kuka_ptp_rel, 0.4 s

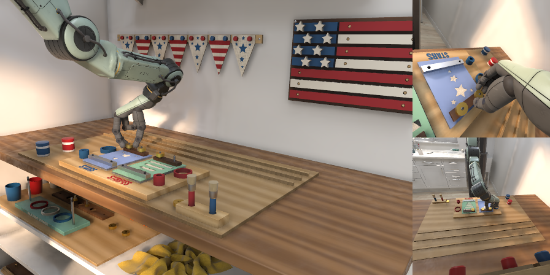R joints -26 35 45 35 -97 -116, 506 325 65, -2 2 -100, -78 63 3, 21, tips 20 35 149, 31 76 150, 8 76 150, -13 48 80. Torso joints 780. Base. Camera 192 -825 380, 45 86 -24, 89 -45 2

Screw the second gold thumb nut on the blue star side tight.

PTP_REL {A1 -1.25, A2 5.17, A3 -9.78, A4 -3.11, A5 -0.74, A6 -9.95}
GRIP(4.6)
SET_thumb({thumb_x 0.6, thumb_y 6.5, thumb_z -1.6})
SET_index({index_x -0.7, index_y -2.9, index_z -0.9})
SET_middle({middle_x -0.1, middle_y -2.7, middle_z -1.1})
SET_ring({ring_x 0.0, ring_y -0.7, ring_z -1.6})
